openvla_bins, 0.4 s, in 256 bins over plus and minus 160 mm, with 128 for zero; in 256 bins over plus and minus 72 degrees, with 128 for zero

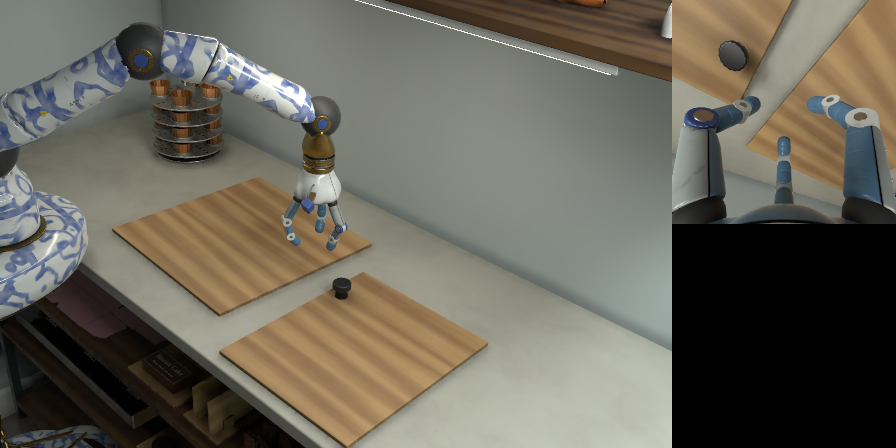R -40 24 1583, -5 86 50, -76 -36 54, 61, tips 0 -39 146, 33 19 146, -33 19 146. Base. Camera 917, 4 -86 -50

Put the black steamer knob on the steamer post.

162 167 97 128 119 123 109 128 128 128 128 128 128 128 128 128 128 128 128
